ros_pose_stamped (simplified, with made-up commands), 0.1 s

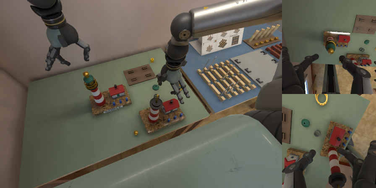R 421 -283 1003, -4 0 -100, -91 -40 4, 60, tips 0 -46 145, 23 102 129, 0 32 147, -23 102 129. L 584 75 1166, 1 1 -100, 0 -100 -1, 55, tips 0 37 145, 23 -102 129, 0 -36 147, -23 -103 129. Base. Head -21 57. Camera 121 -27 1531, 50 -19 -84, -36 -93 0
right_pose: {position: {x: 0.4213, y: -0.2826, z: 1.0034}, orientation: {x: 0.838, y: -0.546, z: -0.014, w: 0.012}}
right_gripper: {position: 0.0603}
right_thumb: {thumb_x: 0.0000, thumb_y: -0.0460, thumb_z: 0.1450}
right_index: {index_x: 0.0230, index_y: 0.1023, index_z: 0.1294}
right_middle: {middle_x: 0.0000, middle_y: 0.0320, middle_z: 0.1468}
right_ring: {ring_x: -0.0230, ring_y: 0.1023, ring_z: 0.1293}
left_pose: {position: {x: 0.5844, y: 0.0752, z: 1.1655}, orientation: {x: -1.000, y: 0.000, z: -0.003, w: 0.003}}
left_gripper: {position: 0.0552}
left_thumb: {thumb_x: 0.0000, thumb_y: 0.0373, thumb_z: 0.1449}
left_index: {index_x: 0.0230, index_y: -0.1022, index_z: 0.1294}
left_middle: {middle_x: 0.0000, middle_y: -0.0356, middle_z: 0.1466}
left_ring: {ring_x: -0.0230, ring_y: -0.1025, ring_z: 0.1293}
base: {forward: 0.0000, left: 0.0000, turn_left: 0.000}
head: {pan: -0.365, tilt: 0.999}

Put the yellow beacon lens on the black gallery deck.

right_pose: {position: {x: 0.4206, y: -0.2828, z: 1.0034}, orientation: {x: 0.837, y: -0.546, z: -0.013, w: 0.012}}
right_gripper: {position: 0.0498}
right_thumb: {thumb_x: 0.0000, thumb_y: -0.0370, thumb_z: 0.1451}
right_index: {index_x: 0.0230, index_y: 0.1023, index_z: 0.1295}
right_middle: {middle_x: 0.0000, middle_y: 0.0294, middle_z: 0.1468}
right_ring: {ring_x: -0.0230, ring_y: 0.1020, ring_z: 0.1298}
left_pose: {position: {x: 0.5845, y: 0.0755, z: 1.1654}, orientation: {x: -1.000, y: 0.000, z: -0.003, w: 0.003}}
left_gripper: {position: 0.0560}
left_thumb: {thumb_x: 0.0000, thumb_y: 0.0382, thumb_z: 0.1449}
left_index: {index_x: 0.0230, index_y: -0.1021, index_z: 0.1295}
left_middle: {middle_x: 0.0000, middle_y: -0.0359, middle_z: 0.1467}
left_ring: {ring_x: -0.0230, ring_y: -0.1018, ring_z: 0.1298}
base: {forward: 0.0001, left: 0.0000, turn_left: 0.000}
